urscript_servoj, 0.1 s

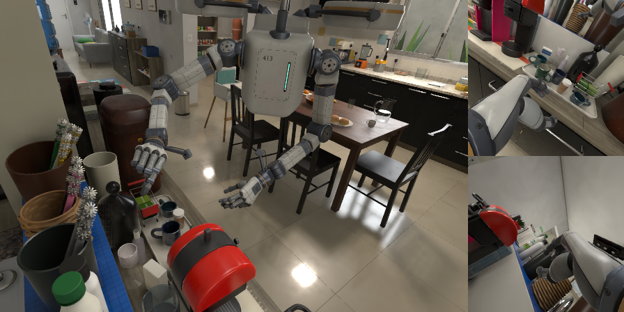R joints 38 54 -56 77 69 19 -29, 627 -266 312, 87 0 -50, 44 48 76, 16, tips 15 24 125, 16 69 125, 6 43 74, -10 40 66, -21 39 60. L joints -2 10 -44 79 63 -7 11, 345 -118 87, 0 -87 -50, -100 0 0, 51, tips 15 -14 124, 24 -80 125, 7 -80 125, -10 -40 66, -22 -39 60. Torso joints 846. Camera 1075 -9 694, -86 -10 -50, -16 99 7
servoj([0.6696, 0.9358, -0.9822, 1.3514, 1.2011, 0.3396, -0.5046]) # right
rq_move(211) # right
set_thumb([0.015, 0.024, 0.125]) # right
set_index([0.016, 0.069, 0.125]) # right
set_middle([0.006, 0.043, 0.074]) # right
set_ring([-0.010, 0.040, 0.066]) # right
set_little([-0.021, 0.039, 0.060]) # right
servoj([-0.0391, 0.1741, -0.7682, 1.3741, 1.1045, -0.1247, 0.1936]) # left
rq_move(118) # left
set_thumb([0.015, -0.014, 0.124]) # left
set_index([0.024, -0.080, 0.125]) # left
set_middle([0.007, -0.080, 0.125]) # left
set_ring([-0.010, -0.040, 0.066]) # left
set_little([-0.022, -0.039, 0.060]) # left
set_torso([0.846])

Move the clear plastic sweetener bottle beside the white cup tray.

servoj([0.7592, 0.9637, -1.0598, 1.3410, 1.1715, 0.0932, -0.4915]) # right
rq_move(210) # right
set_index([0.015, 0.069, 0.125]) # right
set_middle([0.006, 0.043, 0.075]) # right
set_little([-0.021, 0.039, 0.059]) # right
servoj([-0.0482, 0.1628, -0.7459, 1.3769, 1.0855, -0.1455, 0.1982]) # left
rq_move(119) # left
set_little([-0.021, -0.039, 0.059]) # left
